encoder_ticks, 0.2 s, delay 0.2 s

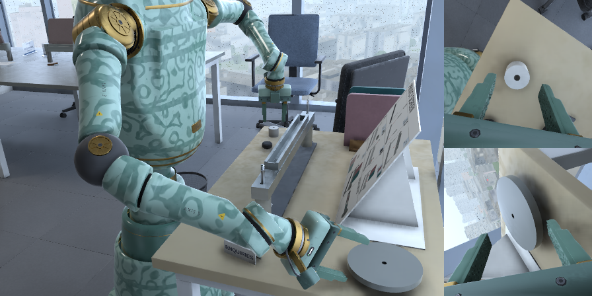R joints 38 50 -48 70 -66 28 11, 608 -329 63, 71 52 -48, -39 -29 -88, 73. L joints 55 88 -87 131 82 -81 2, 268 400 69, -4 11 -99, 95 31 -1, 56. Torso joints 329. Base. Camera 644 -1009 559, -35 85 -38, 93 37 -4
2479,2615,1505,2849,1295,2370,2178,73,2674,3048,1058,3535,2979,1125,2074,56,329,0,0,2048

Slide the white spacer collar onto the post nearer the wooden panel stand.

2479,2616,1504,2850,1295,2370,2180,73,2641,3017,1039,3495,2921,1171,2073,56,329,0,0,2048
